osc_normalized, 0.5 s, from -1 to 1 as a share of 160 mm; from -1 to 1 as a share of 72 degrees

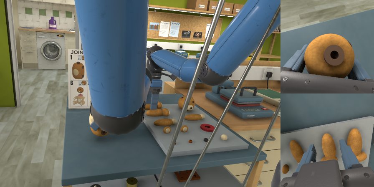R 598 -237 74, 0 0 -100, 97 -25 0, 58. L 521 37 72, 42 45 -79, 73 -68 0, 81. Base. Camera -154 304 417, 80 -51 -31, -51 -85 8

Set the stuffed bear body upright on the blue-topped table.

[0.000, 0.000, 0.000, 0.000, 0.000, 0.000, -0.23, -0.003, -0.003, -0.131, 0.004, -0.006, 0.007, -0.53, 0.000, 0.000, 0.000]
